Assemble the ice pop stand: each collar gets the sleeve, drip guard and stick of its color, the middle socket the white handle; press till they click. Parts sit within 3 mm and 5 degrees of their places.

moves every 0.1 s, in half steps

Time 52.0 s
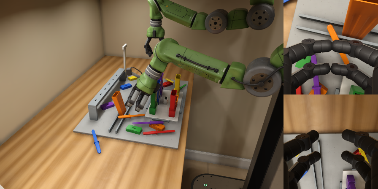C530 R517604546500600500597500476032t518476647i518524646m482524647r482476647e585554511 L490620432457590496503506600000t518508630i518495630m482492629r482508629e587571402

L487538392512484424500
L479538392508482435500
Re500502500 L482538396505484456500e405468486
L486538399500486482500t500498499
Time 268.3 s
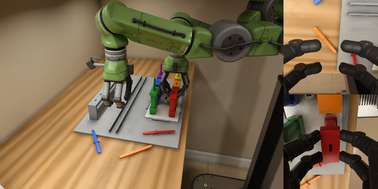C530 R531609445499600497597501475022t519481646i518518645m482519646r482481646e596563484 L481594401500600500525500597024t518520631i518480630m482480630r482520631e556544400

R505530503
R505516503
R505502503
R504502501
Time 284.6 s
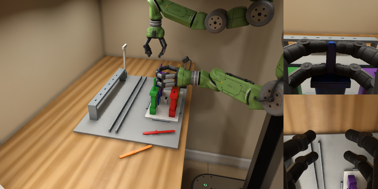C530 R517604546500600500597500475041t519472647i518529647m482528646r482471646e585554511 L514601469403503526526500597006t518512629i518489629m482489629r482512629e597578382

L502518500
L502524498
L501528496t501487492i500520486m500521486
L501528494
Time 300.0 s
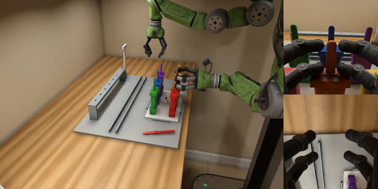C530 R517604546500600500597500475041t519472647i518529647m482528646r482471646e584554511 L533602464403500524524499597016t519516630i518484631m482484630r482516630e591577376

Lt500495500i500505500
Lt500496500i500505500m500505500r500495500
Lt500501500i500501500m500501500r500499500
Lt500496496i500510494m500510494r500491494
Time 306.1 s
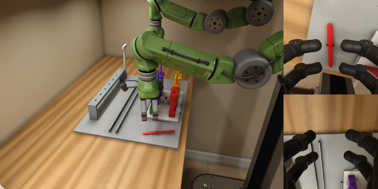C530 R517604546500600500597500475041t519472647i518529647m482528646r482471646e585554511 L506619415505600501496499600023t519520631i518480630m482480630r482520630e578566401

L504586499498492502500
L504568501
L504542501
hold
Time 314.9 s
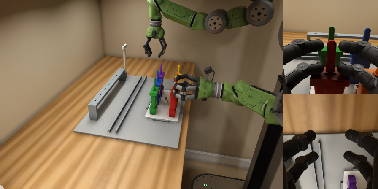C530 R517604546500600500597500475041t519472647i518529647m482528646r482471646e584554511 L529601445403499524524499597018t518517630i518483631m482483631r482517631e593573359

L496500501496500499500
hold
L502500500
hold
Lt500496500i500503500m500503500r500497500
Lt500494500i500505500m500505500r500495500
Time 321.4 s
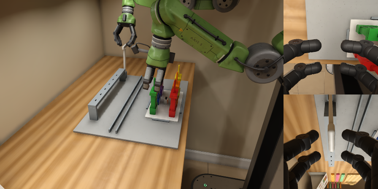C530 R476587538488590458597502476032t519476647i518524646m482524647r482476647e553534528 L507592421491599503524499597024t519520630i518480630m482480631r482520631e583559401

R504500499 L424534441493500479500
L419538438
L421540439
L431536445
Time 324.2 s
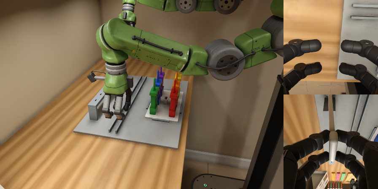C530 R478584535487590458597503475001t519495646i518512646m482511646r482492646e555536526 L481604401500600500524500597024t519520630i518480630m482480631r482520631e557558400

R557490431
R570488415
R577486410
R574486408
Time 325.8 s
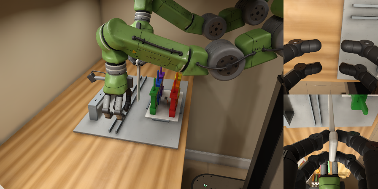C530 R495579448489590458597501476001t519495646i518512646m482511646r482492646e572555487 L481604400500600500524500597024t519520630i518480630m482480631r482520631e557558400

R547498416
R585498447e557518488 Le498502500
R602498488t499528481i500457468
R600496530500500498500
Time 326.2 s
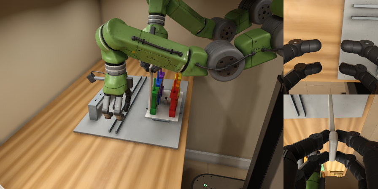C530 R510579435488590458597502475001t519495646i518511646m482511646r482492646e582559484 L480604400500600500524500597024t519520630i518480630m482480631r482520631e557558400

R576500570
R546500599
R529502604
R523502595500498498500
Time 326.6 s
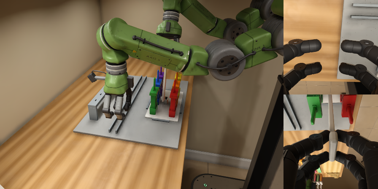C530 R522579453488590457597501475001t518494646i518511646m482511646r482492646e595561492 L481604401500600500524500597024t519520630i518480630m482480631r482520631e556558400

R518500576
R516498556
R511500532
hold
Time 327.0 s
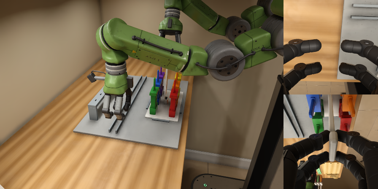C530 R525579465489590457597500476001t518494646i518511646m482511646r482492646e600559495 L481604401500600500524500597024t519520630i518480630m482480631r482520631e556558400

hold
hold
hold
hold
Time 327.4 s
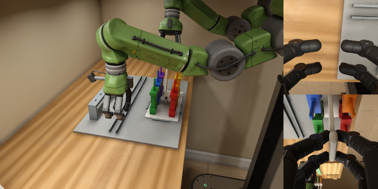C530 R525579465489590457597500476001t518494646i518511646m482511646r482492646e600559495 L481604401500600500524500597024t519520630i518480630m482480631r482520631e556558400

R505498503
hold
hold
hold
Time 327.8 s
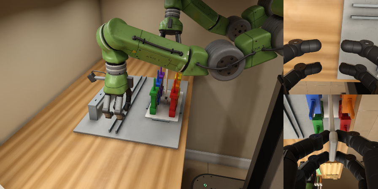C530 R525579466489590457597500476001t518494646i518511646m482511646r482492646e600559495 L481604401500600500524500597024t519520630i518480630m482480631r482520631e556558400

R500504498500498498500
R502508498500496498500
R502510498500494498500
R502510498500494498500
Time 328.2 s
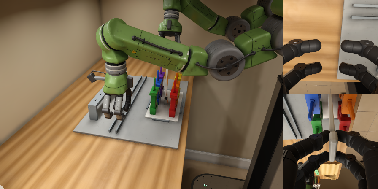C530 R525581465492590457598499479001t518494646i518511646m482511646r482492646e599559495 L481604401500600500524500597024t519520630i518480630m482480631r482520631e556558400

R503512497
R504516499
R502516502
R502514502
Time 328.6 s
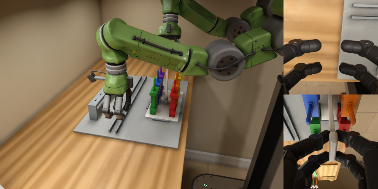C530 R525584465493590457598498480001t518494646i518511646m482511646r482492646e599560495 L481604401500600500524500597024t519520630i518480630m482480631r482520631e556558400

R502508502
hold
hold
hold
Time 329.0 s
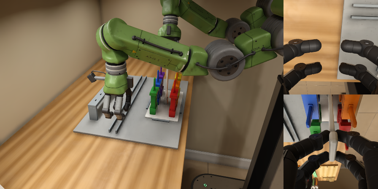C530 R525585465493590457598498480001t518494646i518511646m482511646r482492646e600561495 L481604401500600500524500597024t519520630i518480630m482480631r482520631e556558400

R502510500t500528482i500457467m500456467e496516501 Le496508501
R502520500e500520500
R502520500
R502516500
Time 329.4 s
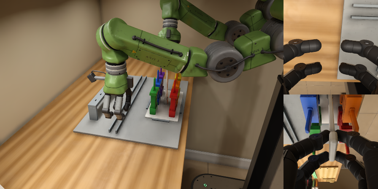C530 R525589465493590457598498480001t519494646i518511646m482511646r482492646e600564495 L481604401500600500524500597024t519520630i518480630m482480631r482520631e556559400

R504520501
R504520501
R502524502
R502528502
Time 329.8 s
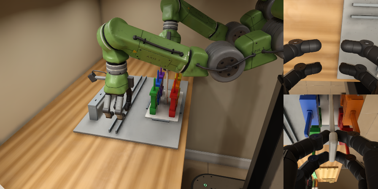C530 R525591465492590456598499480001t518495646i518511645m482511646r482492645e600565495 L481604400500600500524500597024t519520630i518480630m482480631r482520631e556559400

R502528500t500529479i500458470m500458469r500540469
R502526500
R502516500
R502506500
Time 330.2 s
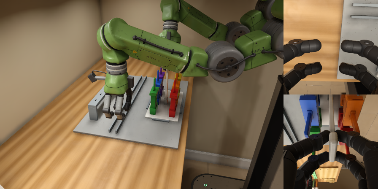C530 R525591465492590457598499480001t518495645i518511645m482511646r482492645e600565495 L481604401500600500524500597024t519520630i518480630m482480631r482520631e556559400

R502504500
hold
hold
R504498499
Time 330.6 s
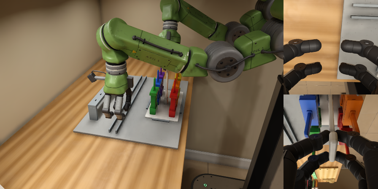C530 R525591465493590457598498480001t519494645i518511645m482511646r482492645e600565495 L481604401500600500524500597024t519520630i518480630m482480631r482520631e556559400

hold
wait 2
Rt500526484i500463476m500462475r500536475
R502500500t500511494i500483492m500482492r500517492
R502502500t500499500i500500501m500500501r500501500
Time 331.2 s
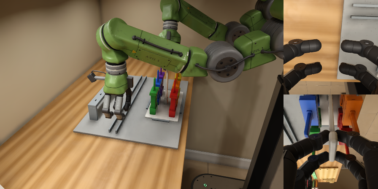C530 R525591465493590457598498480002t519494645i518511646m482511646r482492646e600565495 L481604401500600500524500597024t519520630i518480630m482480631r482520631e556559400

R502504500i500501500m500501500r500499500
Rt500499500i500501500m500501500r500499500
Rt500499499i500501499m500501499r500499499
Rt500495500i500504500m500504500r500496500
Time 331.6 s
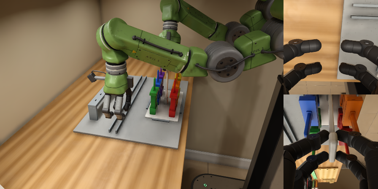C530 R525591465493590457598498480006t519491646i518514646m482514646r482489646e600565495 L481604401500600500524500597024t519520630i518480630m482480631r482520631e556559400

R502500500t500486500i500511500m500511500r500488500
Rt500482501i500516500m500516500r500484500
Rt500487501i500511500m500510500r500487500
Ri500504500
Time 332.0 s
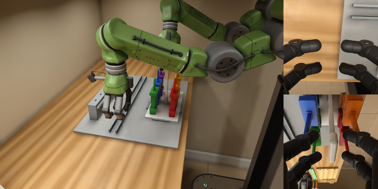C530 R525591465493590457598498480036t519475646i518527646m482526646r482475646e601565495 L481604400500600500524500597024t519520630i518480630m482480631r482520631e556559400

hold
R502498502
R501474504
R500446510
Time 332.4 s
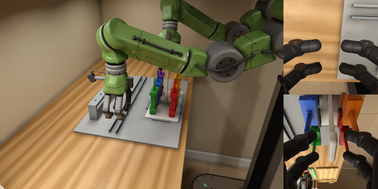C530 R525589465493590457598498480037t519473647i518527646m482527646r482473646e600564495 L481604401500600500524500597024t519520630i518480630m482480631r482520631e556559400

R493446542
R483462581
R476484605
R473506614
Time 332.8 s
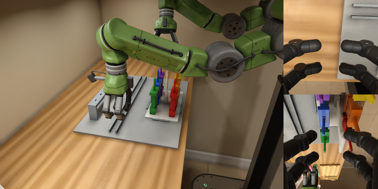C530 R521581480493590456598498480037t519473647i518527646m482527646r482473646e596556498 L481604400500600500524500597024t519520630i518480630m482480631r482520631e556559400

R475516610
R478518599
R483514581
R489510562
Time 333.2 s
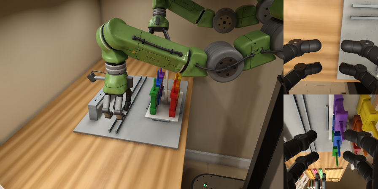C530 R516584502493589456598498480037t519473647i518527646m482527646r482473646e590552504 L481604401500600500524500597024t519520630i518480630m482480631r482520631e556559400

R493506534
R499502513
hold
hold
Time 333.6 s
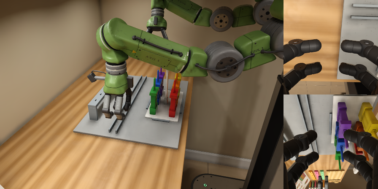C530 R515585506493590456598498480037t519473647i518527646m482527646r482473646e588551506 L481604401500600500524500597024t519520630i518480630m482480631r482520631e556559400

hold
hold
R502498498
hold
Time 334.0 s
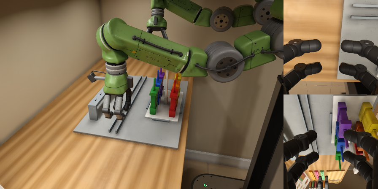C530 R515585506493590457598498480037t519473647i518527646m482527646r482473646e588551506 L481604401500600500524500597024t519520630i518480630m482480631r482520631e556559400

hold
hold
hold
hold
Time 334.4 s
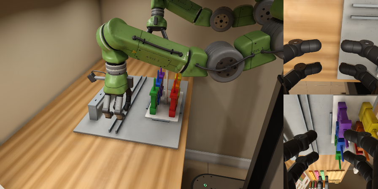C530 R515585506493590457598498480037t519473647i518527646m482527646r482473646e588551506 L481604401500600500524500597024t519520630i518480630m482480631r482520631e556559400

hold
hold
hold
hold
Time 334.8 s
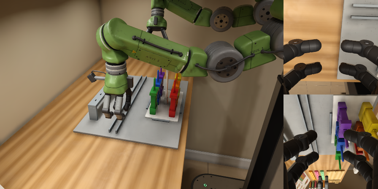C530 R515585506493590457598498480037t519473647i518527646m482527646r482473646e588551506 L481604401500600500524500597024t519520630i518480630m482480631r482520631e556559400

done
